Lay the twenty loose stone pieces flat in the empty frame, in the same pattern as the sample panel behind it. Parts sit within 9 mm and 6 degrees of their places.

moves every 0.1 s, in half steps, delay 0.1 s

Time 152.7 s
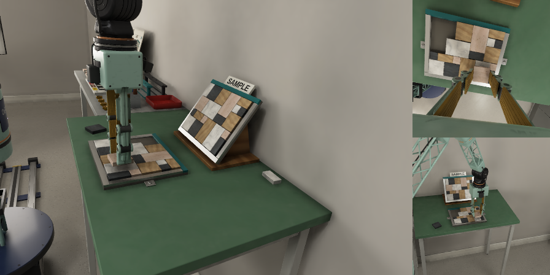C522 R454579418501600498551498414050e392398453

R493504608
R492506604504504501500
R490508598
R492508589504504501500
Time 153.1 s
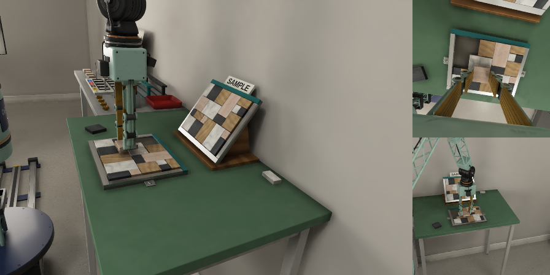C522 R452580440501600498549498413050e394395465

R496506571
R498502551503502501500
R497500530503502503500
R499502515
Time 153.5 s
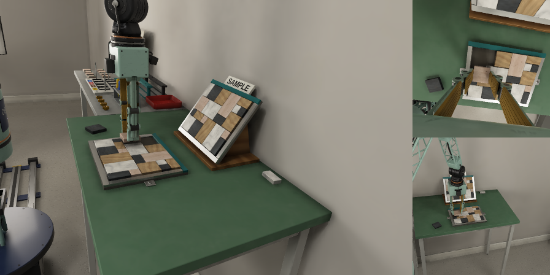C522 R451581454500600499548499412050e395394472

R499502504
hold
hold
hold
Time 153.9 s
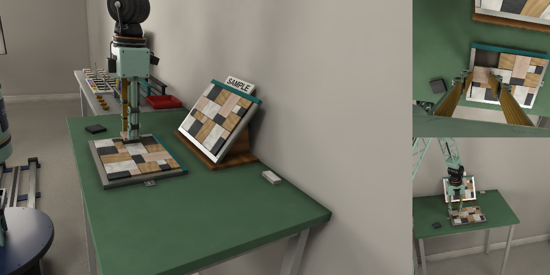C522 R451581455499600500547500412050e395394472

R500508500
R500516500
R500518500
R497512499499500498500
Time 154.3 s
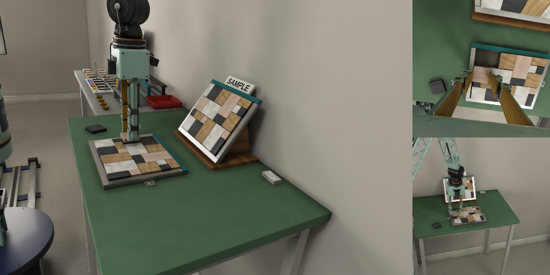C522 R451584455499600500547500412050e397396471

R497506499
R497504499500500500514
R500502500500500500510
R500500500
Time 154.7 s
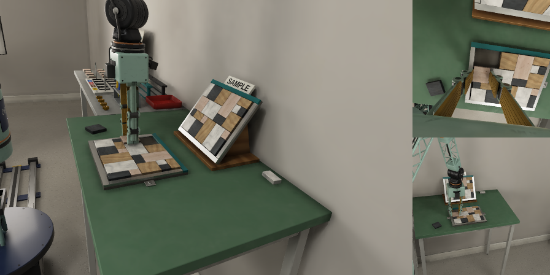C522 R450585455500600500547500412053e397396471

hold
hold
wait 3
R500488500
R496478501
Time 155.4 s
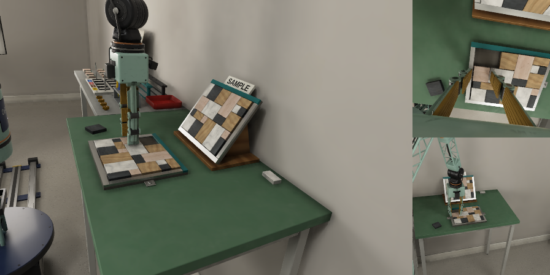C522 R450585455500600500547500412061e397395471

R481476513500494500500
R461486528500486500500
R437494546500482500500
R420496558501482502500
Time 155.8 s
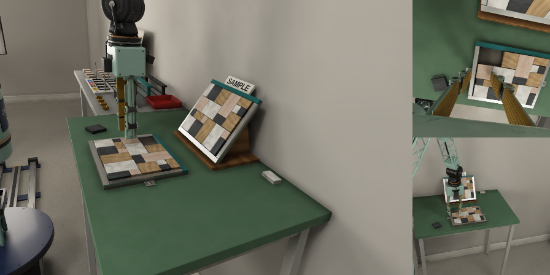C522 R445581458501600500553499415061e392390474

R411500563501482502500
R413504562501482502500
R418510557501482502500
R426512552503482503500
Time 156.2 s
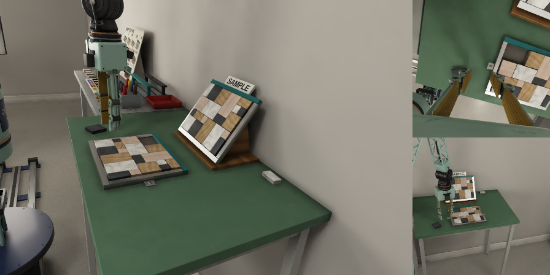C522 R427581471501600499563498423061e387385482

R442512540503482503500
R459506528501484504500
R477504518501488504500
R488502508501492504500
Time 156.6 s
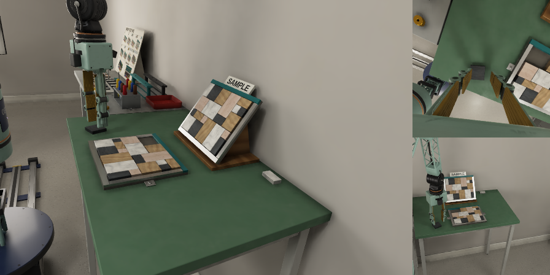C522 R416583479501600499572498431061e387384485

R494500502
R498500501503498501500
R500500500
hold
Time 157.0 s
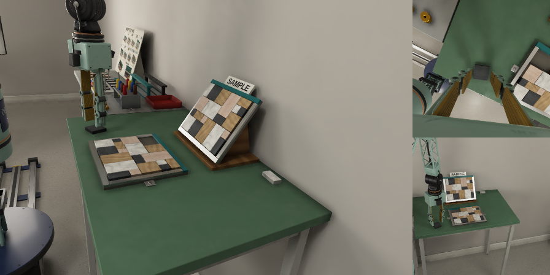C522 R415583479501600500574500433061e387384485

hold
R500510500
R500522500
R503526501
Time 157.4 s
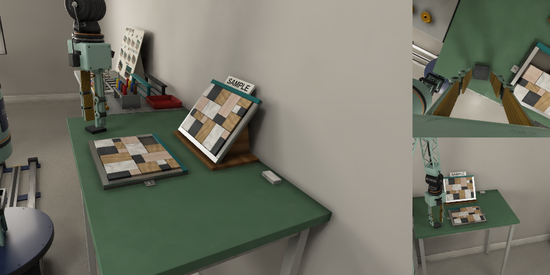C522 R415584479500600500574500433061e389386484

R500520500
R500510500
R500506500
hold
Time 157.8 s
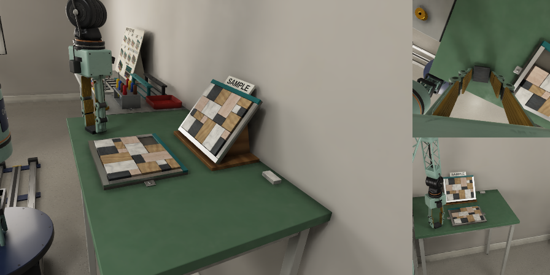C522 R415588479500600500574500433061e392388484

R500500500500500500486
hold
hold
hold
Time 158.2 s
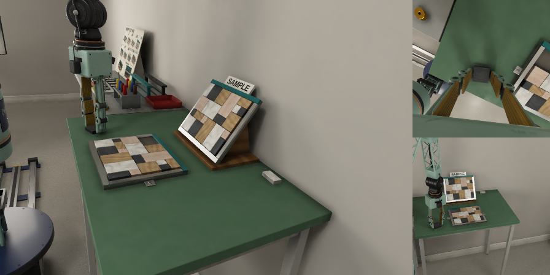C522 R415588479500600500574500433054e391388484

hold
hold
R500500500500500500495
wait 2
R500484500
R504470499
R516460492500504500500
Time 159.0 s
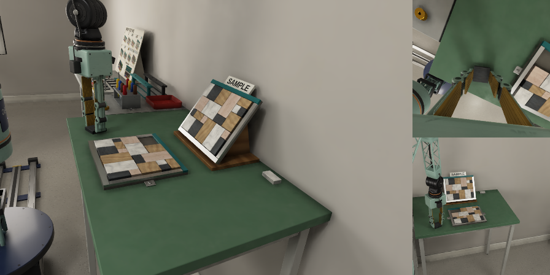C522 R415586479500600500574500433050e389386484

R536466482500510500500
R556474471501514502500
R570484464500514500500
R579492464498512501500
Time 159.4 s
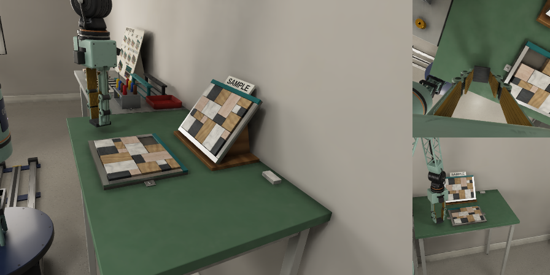C522 R424580475500600501569501428050e386384482

R578498462497512499500
R578500462497514497500
R579502459499514496500
R580504461499512496500
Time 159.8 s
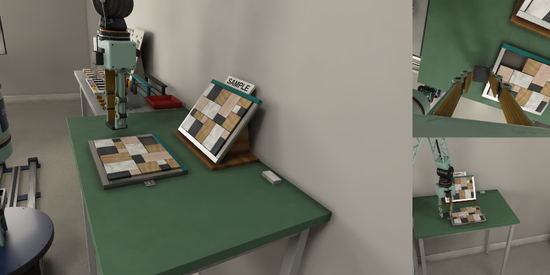C522 R440579467498600500562501422050e392389478

R580506461499512496500
R578508462499514496500
R576508462499514496500
R561508469499512496500
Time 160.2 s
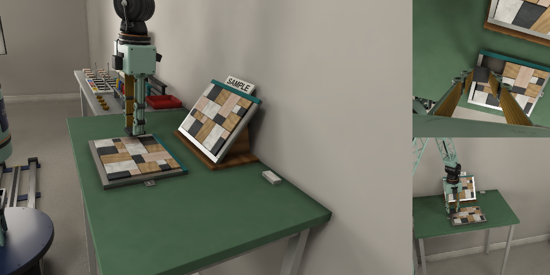C522 R456580459498600501554502416050e399396474

R546504479497512497500
R525500487496510495500
R515500493499506496500
hold
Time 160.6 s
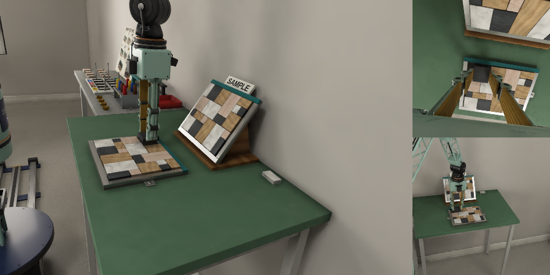C522 R465581455499600500548500412050e401399473

R502500499500502500500
hold
hold
R501508502
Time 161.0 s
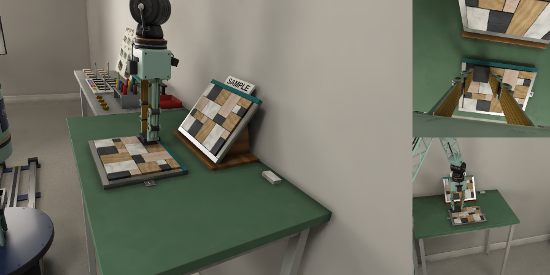C522 R465581455500600500546500411050e401399473

R500516500
R500518500
R499514498
R499508498
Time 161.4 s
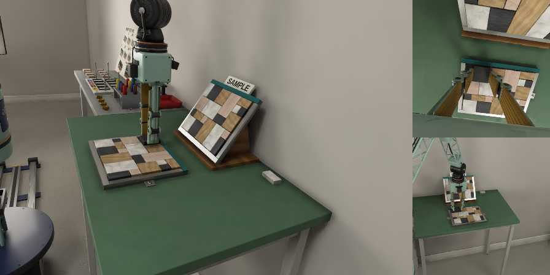C522 R465584455499600500547500411050e403401472

R501504497499500498514
R500500500499500498510
hold
hold
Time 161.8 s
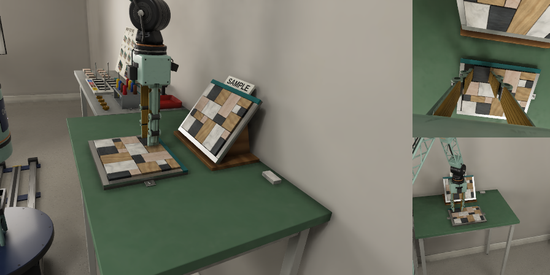C522 R465585455500600500547500412061e403401472

hold
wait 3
R500488500
R503478495
R510476478502500499500
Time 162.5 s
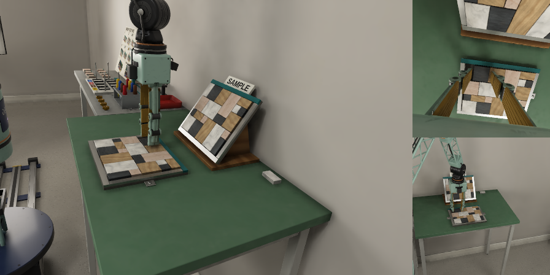C522 R465582454501600500547500412061e402400472

R519486456501500497500
R531494429503502497500
R542496410503502495500
R553500398503502495500
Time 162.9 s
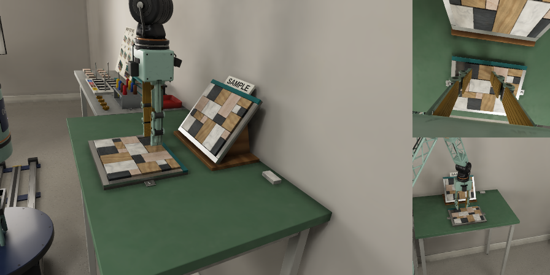C522 R471580441502600502546501411061e402402464

R557500399503500495500
R563500403500502494500
R568502406499502492500
R575502414499502492500
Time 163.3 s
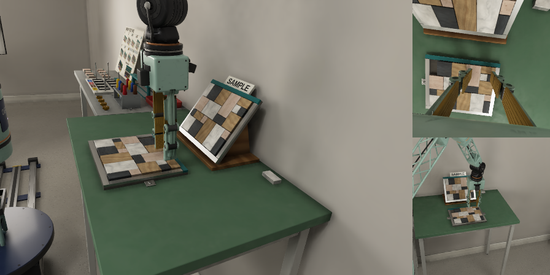C522 R484580421505600504545502411061e405411452

R584502417499502492500
R595502431499502492500
R601502441499502492500
R609500460499502492500
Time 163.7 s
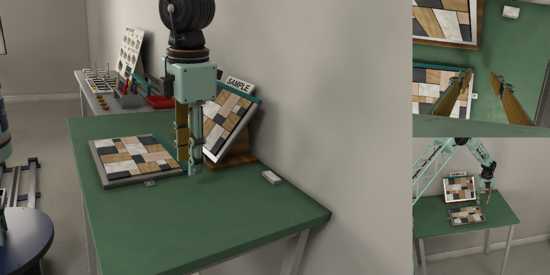C522 R503580406507600506544502410061e412425443

R615502477499502490500
R618502499499502490500
R616504514499502490500
R616508531499502490500
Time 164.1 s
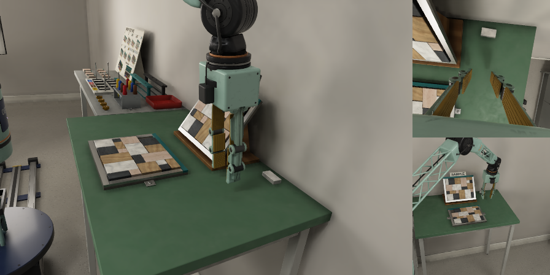C522 R526580404510599507543502410061e422442442

R611512541501502489500
R600514547501502489500
R585514546501502489500
R564510542501500489500
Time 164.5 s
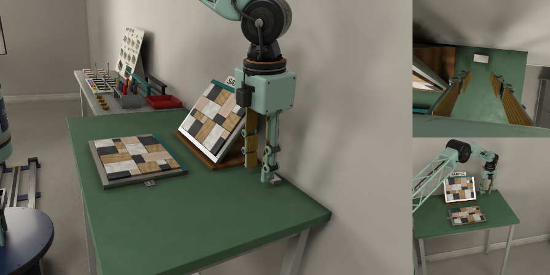C522 R546583413513599508542501409061e432458447

R544506532501500489500
R528502520501502491500
R517500513502502493500
hold
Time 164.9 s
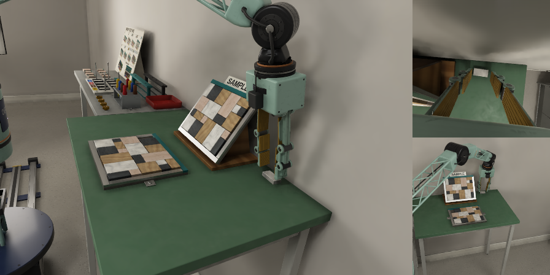C522 R553583418517598508542500409061e434461450

hold
hold
hold
R500510500
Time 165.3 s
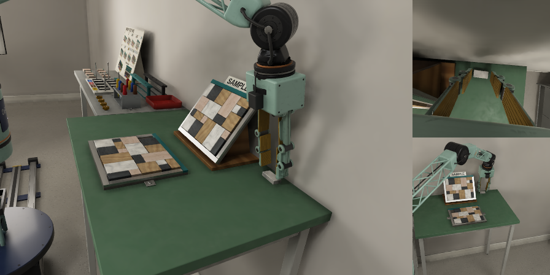C522 R553583418518598509542500409061e433460449

R500520500
R500524500
R500520500
R500512500
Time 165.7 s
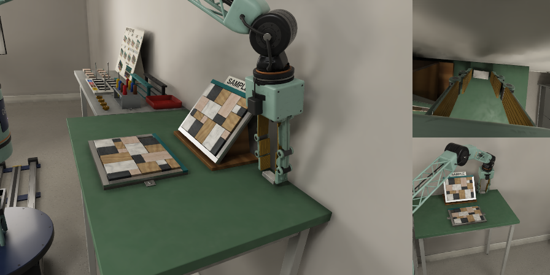C522 R553587418518598509542500409061e434462449

hold
hold
R498498501499500498486
hold
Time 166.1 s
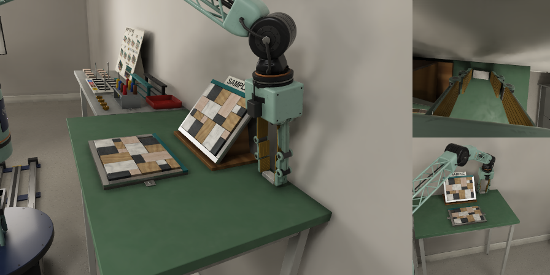C522 R553588418519598509542500409061e434462449

R500500500500500500500
hold
hold
hold
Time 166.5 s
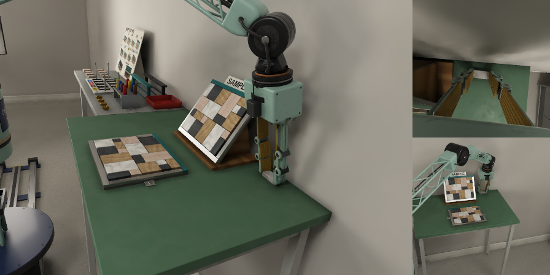C522 R553588418519598508542500409050e434462449

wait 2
R501486502
R497472499500496500500
R482460491500484500500
R463462483500470500500
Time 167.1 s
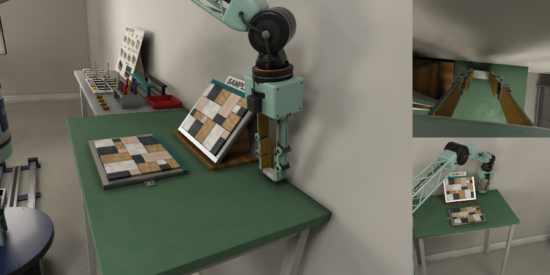C522 R551584417519598509546499411050e433458449

R434470473503462501500
R412480468503460501500
R393490470503460503500
R386494481501462504500
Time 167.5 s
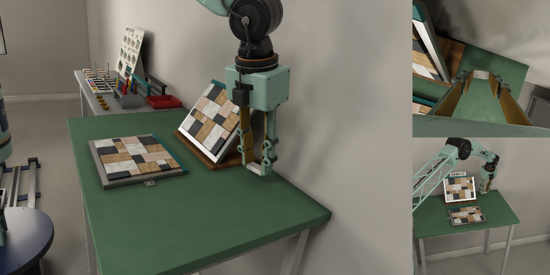C522 R535579411517598514569498427050e424444443

R382498495502462506500
R383498509500460506500
R385498523500460506500
R390498538500460506500
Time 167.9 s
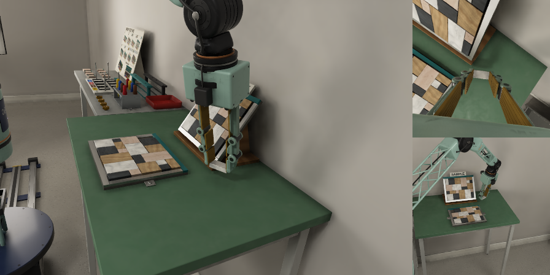C522 R511579412514598517586497449050e413428441

R395500552501460508500
R401500562503458508500
R407500571502458506500
R412500578502460506500
